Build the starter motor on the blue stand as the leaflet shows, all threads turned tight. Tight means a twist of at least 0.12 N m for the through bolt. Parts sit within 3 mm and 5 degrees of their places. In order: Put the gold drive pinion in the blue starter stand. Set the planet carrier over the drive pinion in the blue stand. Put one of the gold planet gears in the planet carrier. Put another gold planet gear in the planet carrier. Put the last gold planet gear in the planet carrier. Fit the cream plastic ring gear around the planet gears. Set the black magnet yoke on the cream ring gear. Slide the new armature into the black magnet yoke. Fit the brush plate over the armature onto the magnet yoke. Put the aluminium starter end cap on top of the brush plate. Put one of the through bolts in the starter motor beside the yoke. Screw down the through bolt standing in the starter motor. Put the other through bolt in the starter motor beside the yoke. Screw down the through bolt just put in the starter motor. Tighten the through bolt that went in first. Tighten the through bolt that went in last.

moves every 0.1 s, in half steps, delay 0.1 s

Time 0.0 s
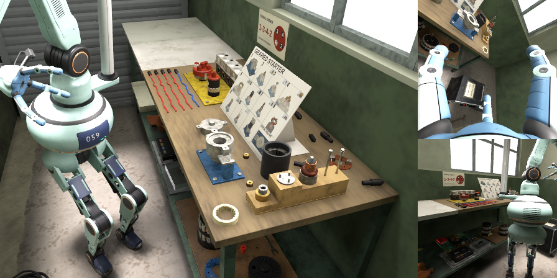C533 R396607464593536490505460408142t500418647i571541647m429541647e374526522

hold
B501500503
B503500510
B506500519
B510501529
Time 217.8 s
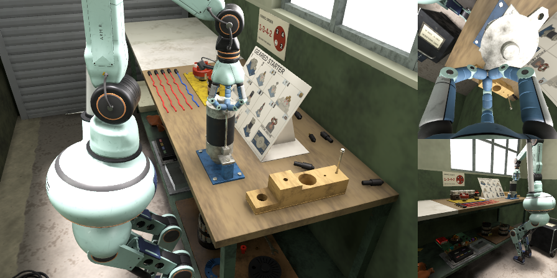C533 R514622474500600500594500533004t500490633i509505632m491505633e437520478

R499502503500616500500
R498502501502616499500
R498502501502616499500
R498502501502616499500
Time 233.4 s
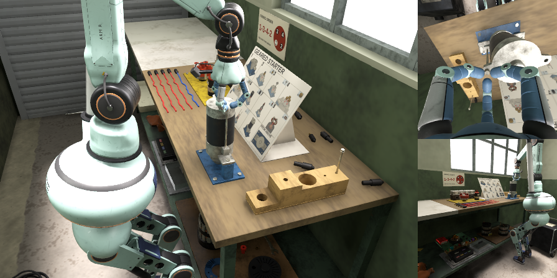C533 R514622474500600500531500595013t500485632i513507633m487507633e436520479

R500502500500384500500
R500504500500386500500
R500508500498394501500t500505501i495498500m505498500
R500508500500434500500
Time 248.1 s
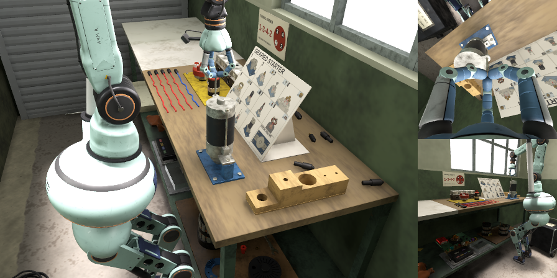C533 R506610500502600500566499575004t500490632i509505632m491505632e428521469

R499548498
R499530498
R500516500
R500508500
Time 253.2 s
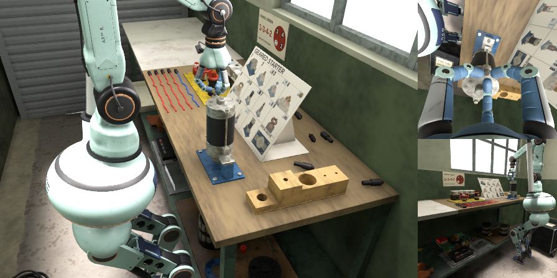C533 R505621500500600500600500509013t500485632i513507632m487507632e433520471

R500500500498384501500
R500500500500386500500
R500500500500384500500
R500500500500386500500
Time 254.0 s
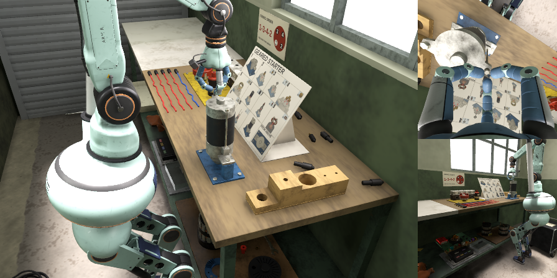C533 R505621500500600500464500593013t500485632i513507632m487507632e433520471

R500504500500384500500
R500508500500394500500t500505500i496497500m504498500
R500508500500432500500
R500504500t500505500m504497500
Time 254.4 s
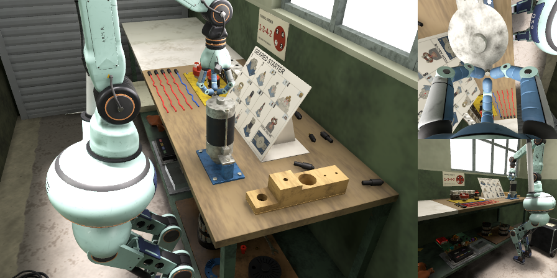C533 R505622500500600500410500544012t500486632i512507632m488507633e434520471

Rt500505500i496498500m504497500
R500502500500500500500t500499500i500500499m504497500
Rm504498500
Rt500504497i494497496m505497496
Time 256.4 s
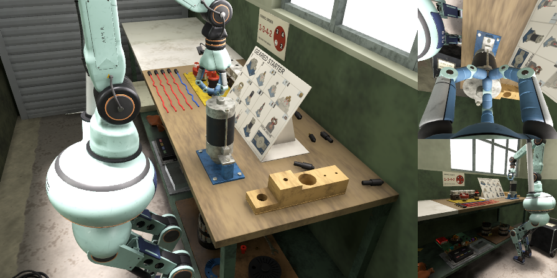C533 R505622499500600500600500492004t500490633i509506633m491505633e434520471

R500502500502618499500t500512491i485489486m517491485
R500502500502618499500
R500502500500616500500t500513491i484489485m518491484
R500502500500616500500t500513490i483488484m519490483
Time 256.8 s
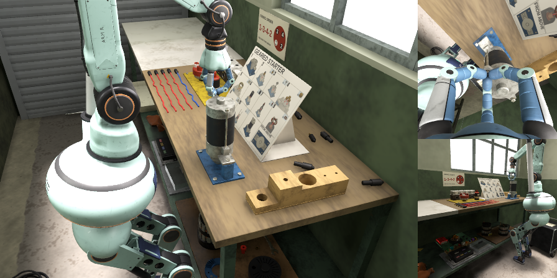C533 R505623499500600500557500418004t500490633i509506633m491505633e434520471

R500502500500616500500
R500502500500616500500t500514489i482488483m520490482
R500502500500616500500i481487482m520489481
R500502500500616500500
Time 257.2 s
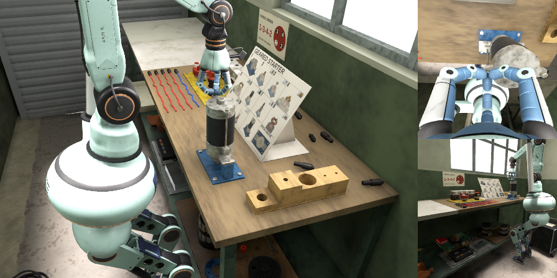C533 R505623500500600500473500404004t500490633i509506633m491505633e434520471

R499502498500608500500t500512491i485490486m517491485
R499502498500568500500t500504497i494496496m506497496
R499500498500522500500t500499500i501501500m499501500
R499496498t500497500i503502500m497502500
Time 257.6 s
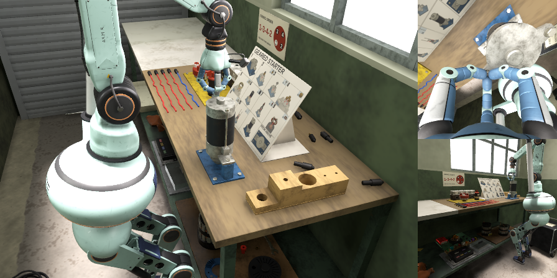C533 R505623500500600500422500437004t500490633i509506633m491504633e434520471

R500492500500492500500t500495500i504503500m496503500
R500492500499452498500t500496500m496503500
R500498500500408500500i502500500
R500500500500390500500m499501500
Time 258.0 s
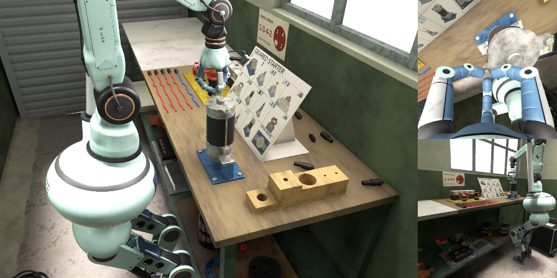C533 R505621499500600500440500420013t500485633i512509633m488507633e433520471

R500500500500386500500
R500500500498386501500
R500500500498384501500
R500500500500384500500
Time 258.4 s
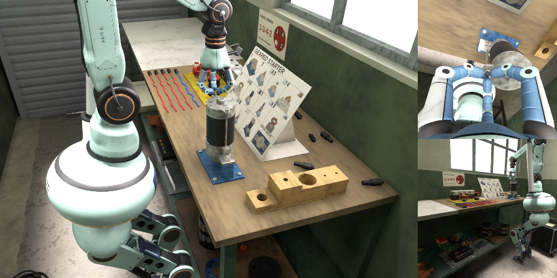C533 R505621499500600500522500402014t500485633i513508633m487508633e433520471

R500500500500386500500
R500500500500384500500
R500500500500386500500
R500500500500384500500
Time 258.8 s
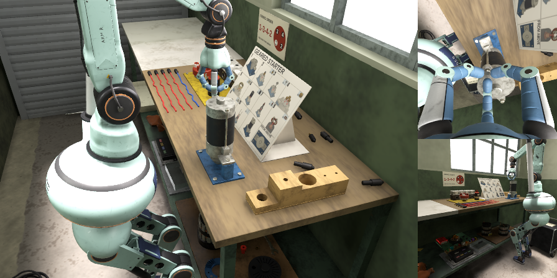C533 R505621500500600500589500454014t500485633i513508633m487508633e433520471

R500500500498384501500
R500500500498384501500
R500500500501384502500
R500500500501386502500
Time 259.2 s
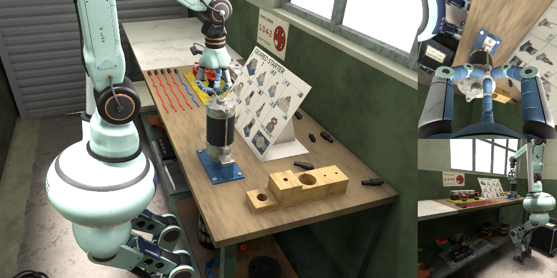C533 R505621499500600500596500529014t500485633i513508633m487508633e433520471

R500500500500386500500
R500500500500384500500
R500500500500384500500
R500500500499386498500
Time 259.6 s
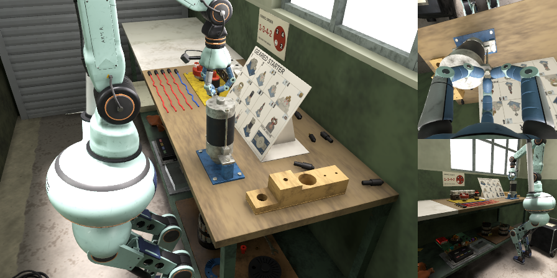C533 R505621499500600500530500595014t500485633i513508633m487508633e433520471

R500500500499384498500
R500500500498386501500
R500502500498386501500
R500506500500384500500
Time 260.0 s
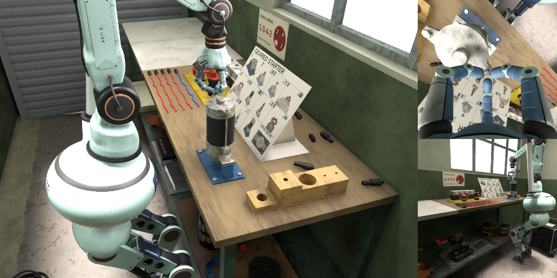C533 R505621500500600500447500585014t500485633i513508633m487508633e433520471

R500508500500392500500t500505500i496497500m505497500
R500506500500432500500
R500504500t500505500i496497500
Rt500505500i495497500m505497500
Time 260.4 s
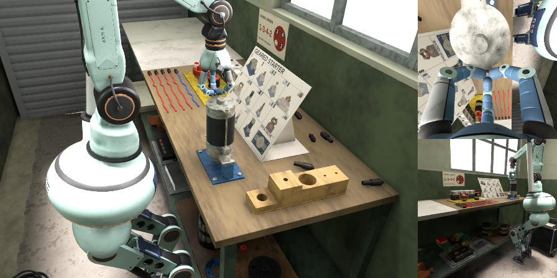C533 R505623500500600500407500538007t500488633i510506633m490506633e434520471

Rt500500499i495497500m501499500
Rt500503497i495498496m505497496
R500504500t500504496i495497495m506496494
R502504499500508500500m506497495
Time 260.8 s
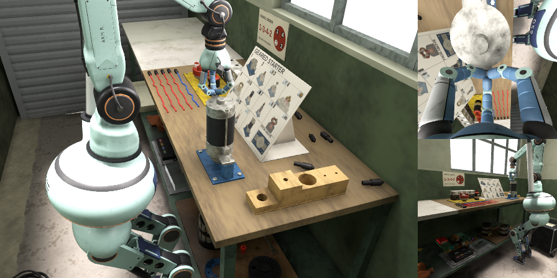C533 R505622499500600500407500537004t500489633i508504634m491505634e434520471

R500502500500548500500
R500502500500592500500i494497495m507496495
R502502499500612500500t500505497m507495495
R502502499500616500500t500506497i493496494m508495494
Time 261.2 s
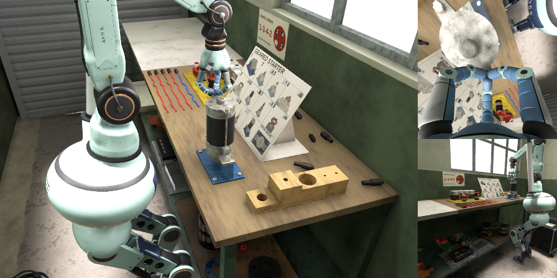C533 R505623500500600500433500574004t500489632i508505633m491506633e434520471

R500502500500616500500i492495494m509494494
R500502500500616500500t500507496i491495493m510494493
R500502500500616500500
R500502500500616500500t500507495i490494492m511493491
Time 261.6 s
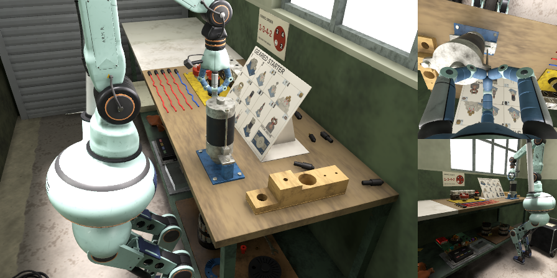C533 R505623500500600500514500599004t500490633i508505633m491506633e434520471

R500502500500616500500t500508495i489493491m512492491
R499502498502618499500
R499502498502616499500t500509494i488493490m513491489
R499502498500616500500i487492489
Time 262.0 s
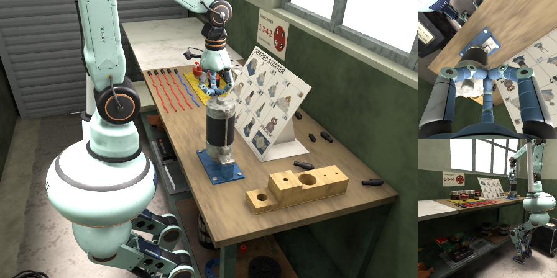C533 R505623500500600500585500553004t500490633i508505633m491506633e434520471

R499502498500618500500t500510493i486492488m514490488
R499502498500616500500
R499502498502616499500t500511492i485491486m515490486
R499502498502616499500
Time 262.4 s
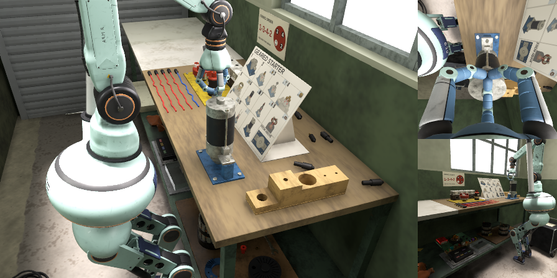C533 R505623500500600500595500469004t500490633i508505633m491506633e434520471

R499502498500618500500t500512491i484490485m517489485
R499502498500616500500
R499502498500616500500t500513491i483490484m518488484
R497502499500614500500t500513490i482489483m518488483
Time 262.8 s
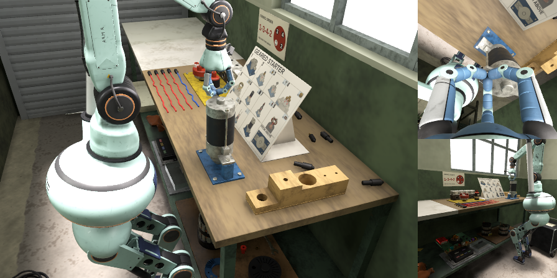C533 R505623500500600500537500407004t500490633i508505633m491506633e434520471

R498502501500616500500
R498502501500618500500t500514489i481489481m519487481
R498502501500618500500
R498502501500608500500t500511492i484491486m516490486
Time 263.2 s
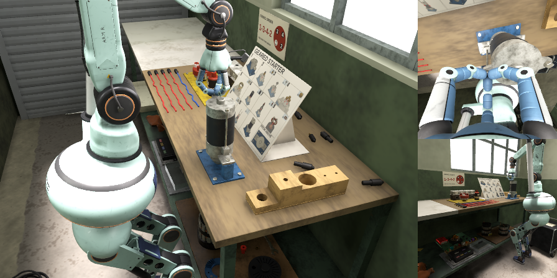C533 R505623499500600500453500411004t500490633i508505633m491506633e434520472

R498502501500570500500t500504498i494496496m506496496
R498500501t500499500i501500500m499500500
R500496500t500497500i503502500m497502500
R500492500499494498500t500495500i504503500m496503500
